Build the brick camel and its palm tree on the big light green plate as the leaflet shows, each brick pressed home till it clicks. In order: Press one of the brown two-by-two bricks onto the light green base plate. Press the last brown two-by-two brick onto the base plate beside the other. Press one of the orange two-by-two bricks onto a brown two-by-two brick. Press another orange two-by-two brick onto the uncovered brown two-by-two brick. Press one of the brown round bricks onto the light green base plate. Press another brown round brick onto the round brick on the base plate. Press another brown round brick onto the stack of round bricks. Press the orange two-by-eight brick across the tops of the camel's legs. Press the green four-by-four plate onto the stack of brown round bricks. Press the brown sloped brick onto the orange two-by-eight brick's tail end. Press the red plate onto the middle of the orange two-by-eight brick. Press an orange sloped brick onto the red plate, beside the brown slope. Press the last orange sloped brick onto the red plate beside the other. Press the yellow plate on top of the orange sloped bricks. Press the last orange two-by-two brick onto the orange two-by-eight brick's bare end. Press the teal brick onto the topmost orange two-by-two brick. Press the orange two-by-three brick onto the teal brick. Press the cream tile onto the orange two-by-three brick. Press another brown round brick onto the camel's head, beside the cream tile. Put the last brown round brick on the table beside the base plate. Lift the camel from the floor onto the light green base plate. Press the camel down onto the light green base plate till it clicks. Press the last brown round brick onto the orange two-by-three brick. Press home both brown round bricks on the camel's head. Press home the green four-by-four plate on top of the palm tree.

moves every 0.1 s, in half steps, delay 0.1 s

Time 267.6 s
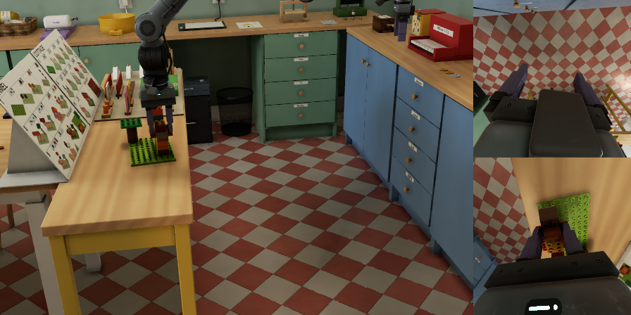C523 R440638617500600500402500479042e491514627 L656614785500600500486500401094e569567812

R500494500
R499496507
R496500516
R493502530
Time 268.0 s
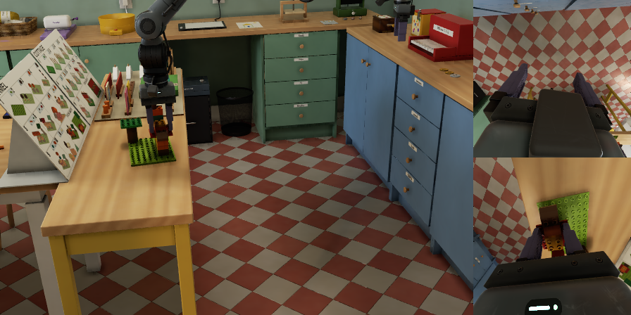C523 R440637618500600500402500479042e491514626 L656614785500600500486500401094e569567812

R492500537
R493500530
R496500518e501506501
R499500510e503506500
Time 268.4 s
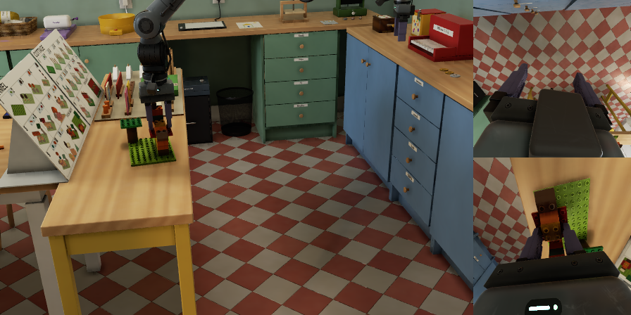C523 R439637624500600500402500479042e490514627 L656614785500600500486500401094e569567812

hold
hold
hold
R499502501
R497506503
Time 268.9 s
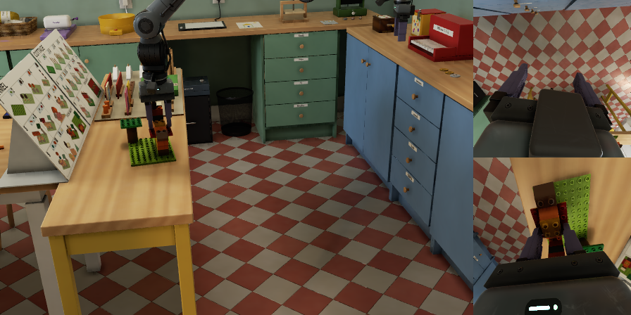C523 R438637625500600500402500479042e491514627 L656614785500600500486500401094e569567812

R499510504
R500514503
R500514503
R501520504
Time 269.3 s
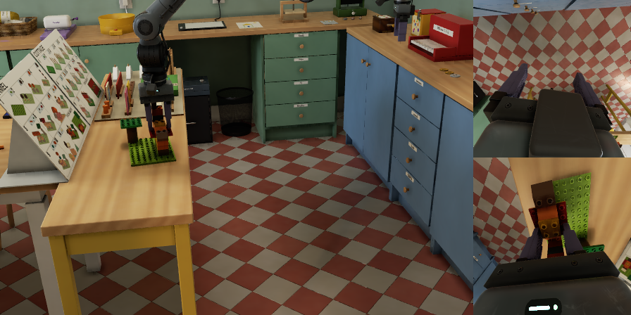C523 R438638626500600500402500479042e490515628 L656614785500600500486500401094e569567812

R501526504
R501528504
hold
hold
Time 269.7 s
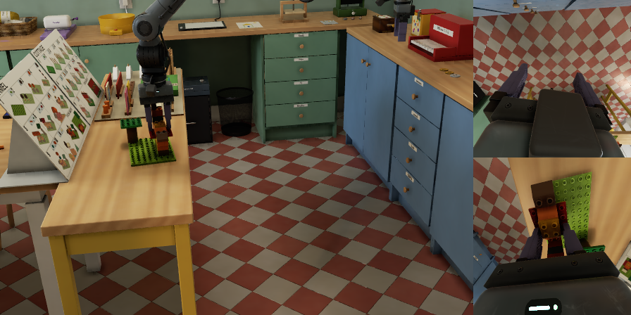C523 R438639626501600500402501479042e489516628 L656614784500600500486500401094e569567812

hold
R501520504
R501514501
R500506500
R500500500
R500484500
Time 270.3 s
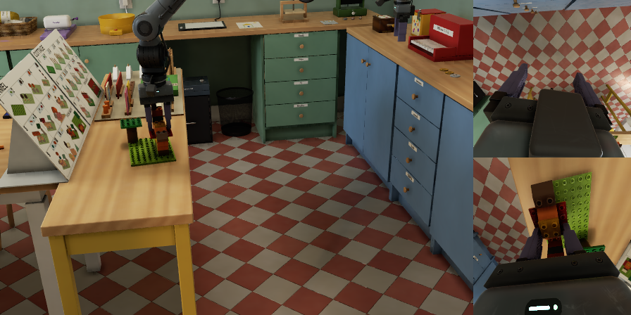C523 R438639626501600500402501479042e489516628 L656614785500600500486500401094e569567812

R500466500
R499446499
R499430501500498500500
R500420508500496500500
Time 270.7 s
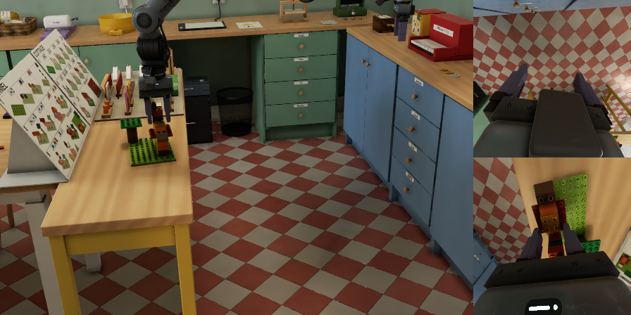C523 R438630626500600500402500479042e493508623 L656614785500600500486500401094e569567812

R503420517500492500484
R503434534500484500500
R502456552501478499500
R500486568501470499500
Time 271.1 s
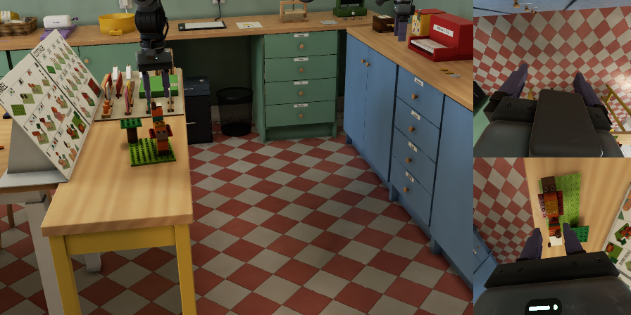C523 R438615630499600500404499472042e497501620 L656614785500600500486500401094e569567812

R500510576500466500500
R502530581500466500500
R503542579500464500500
R503552579500464500500
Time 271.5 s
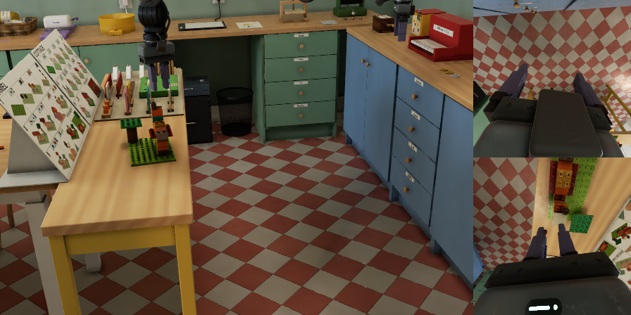C523 R438617649500600500416500446026e493506623 L656614785500600500486500401094e569567812

R502562578500466500500
R502572569500470500500e475560537
R502582558501474501500
R502588538501482501500
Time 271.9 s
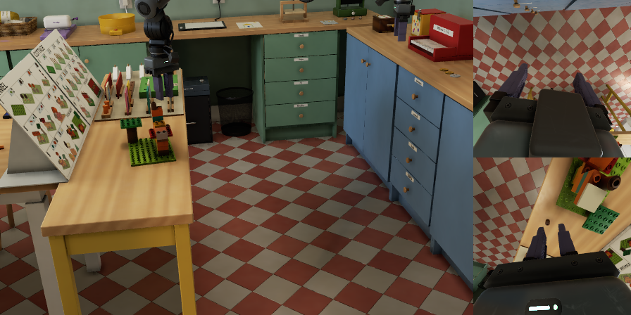C523 R439629663500600500430500429026e488516629 L656614785500600500486500401094e569567812

R500584520500492500500
R500562508
R499538501
R500518497
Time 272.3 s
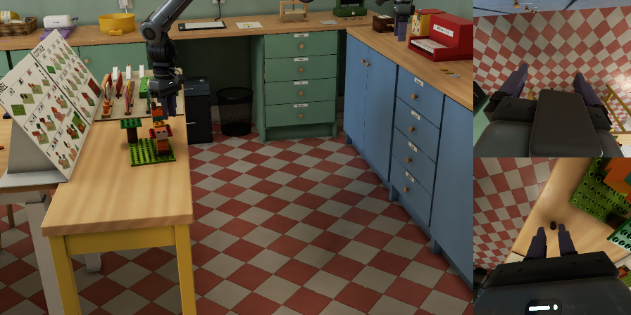C523 R439648669500600500436500423026e484528638 L656614785500600500486500401094e569567812

hold
R500500500
R500500500500498500500
hold
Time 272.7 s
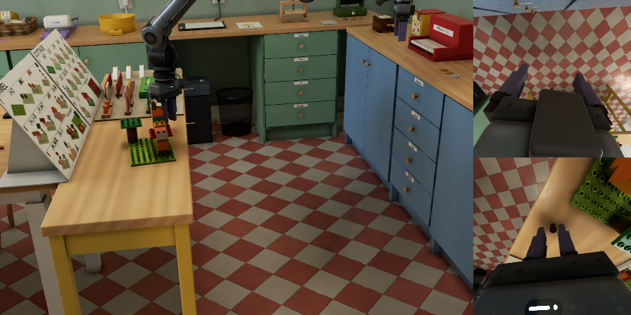C523 R439649669500600500436500423026e484528639 L656614785500600500486500401094e569567812

hold
R500506500
R499512501
R499520501
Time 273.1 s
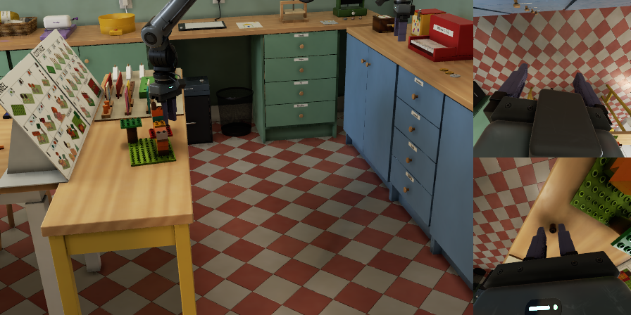C523 R439650669500600500437500423026e484528639 L656614785500600500486500401094e569567812

R499526499
R500524500
R499514501
R500506500
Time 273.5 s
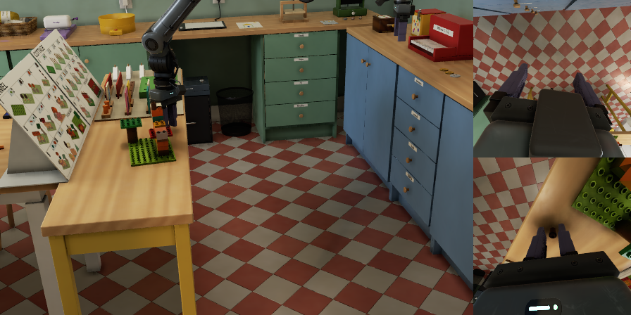C523 R439655669500600500437500423026e483531642 L656614785500600500486500401094e569567812

hold
hold
R500500500500500500481
hold
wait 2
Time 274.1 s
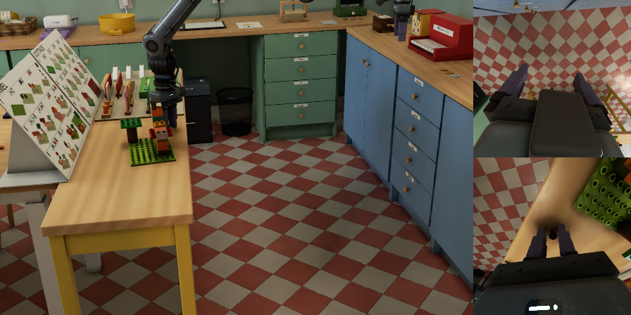C523 R439655669500600500437500423026e483532642 L656614785500600500486500401094e569567812

hold
hold
hold
hold
R500486500
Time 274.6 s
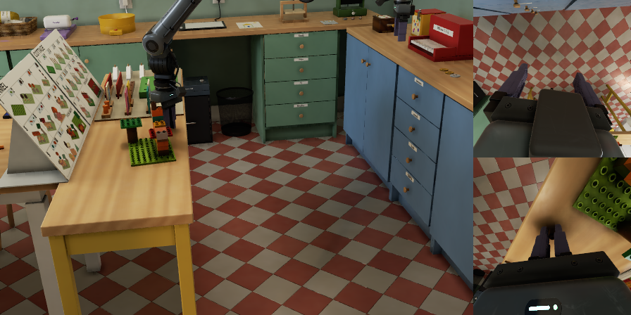C523 R439655669500600500437500423015e483532642 L656614785500600500486500401094e569567812

R499468499
R499440493500498500500
R500418489500492500500
R501410479501484499500
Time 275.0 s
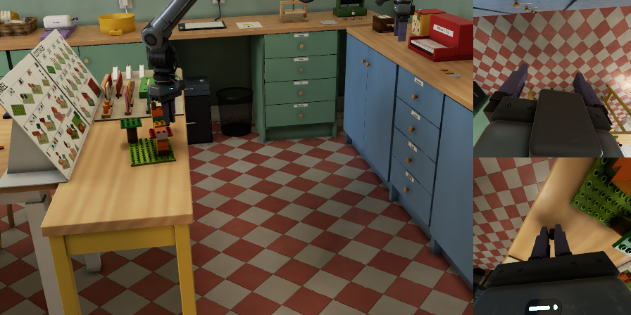C523 R439648669500600500437500422015e484527638 L656614785500600500486500401094e569567812

R501410470501476499500
R503420463501470499500
R503436458500466500500
R503452455499464499500
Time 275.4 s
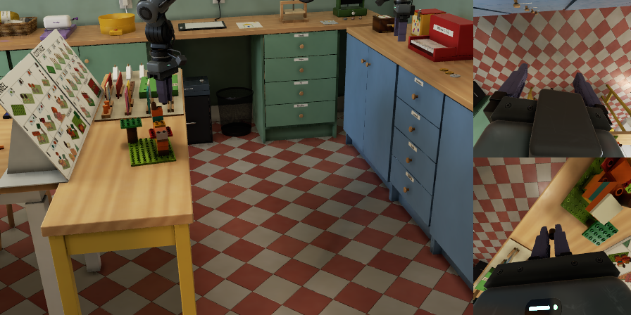C523 R439628662499600500452500412015e489515628 L656614785500600500486500401094e569567812

R503460455501464499500
R503466455501464499500
R503472455500464500500
R501478456500464500500
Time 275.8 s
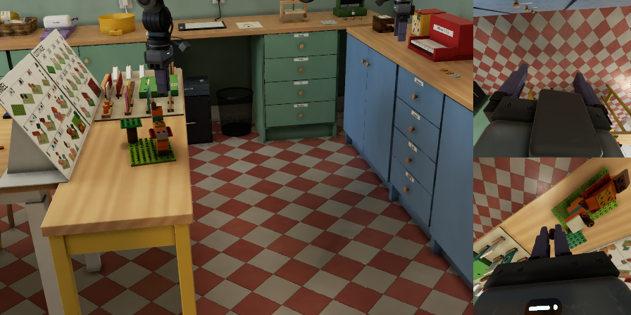C523 R440619652500600500478500402015e494508623 L656614785500600500486500401094e569567812

R503482455500464500500
R503488455500464500500
R503498458500466500500
R501518467500474500500
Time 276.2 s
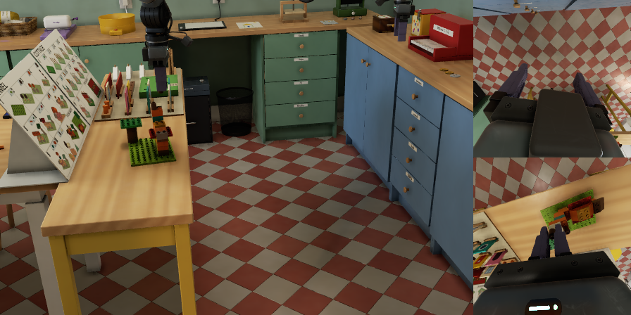C523 R440615642500600500506500400015e498504620 L656614785500600500486500401094e569567812

R500536477500482500500
R500538489
R500532497
R500518500
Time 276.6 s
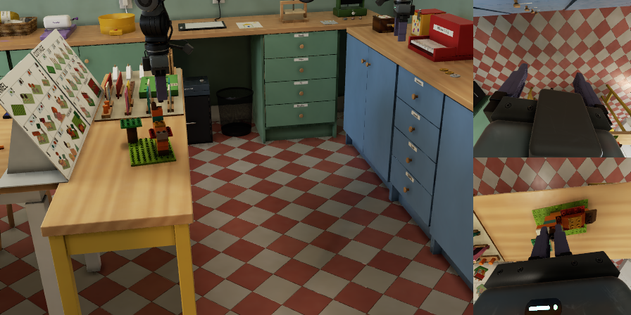C523 R440621637500600500521500402015e497507621 L656614785500600500486500401094e569567812

R500506500
hold
hold
hold
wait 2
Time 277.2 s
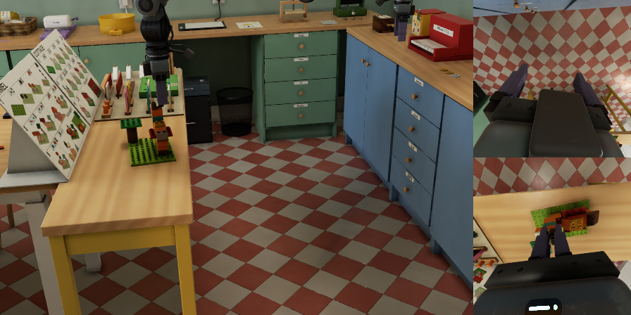C523 R440623637500600500520500402015e497508622 L656614785500600500486500401094e569567812

R496500499
R493500499
R493500499
R496500499
hold
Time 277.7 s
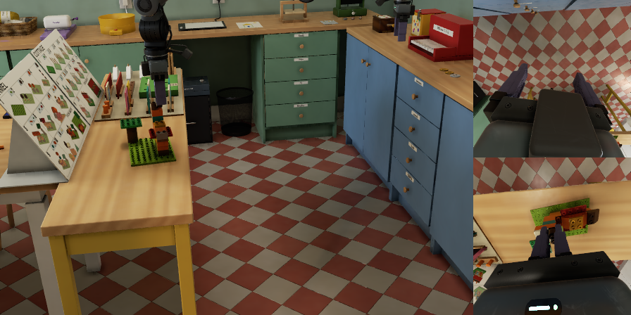C523 R439623636500600500520500402015e496508622 L656614785500600500486500401094e569567812

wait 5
R500502500
hold
R500502500
hold
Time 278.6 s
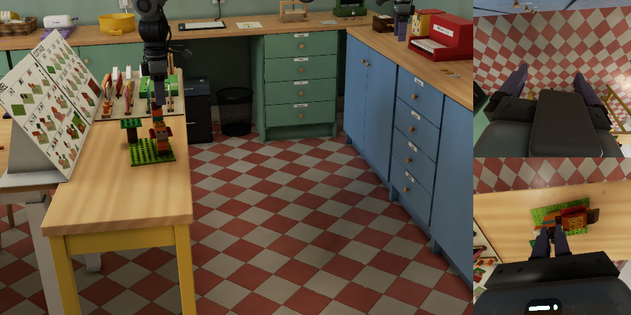C523 R439623636500600500520500402015e496508622 L656614785500600500486500401094e569567812

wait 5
R499502499
hold
R500506500
R500508500
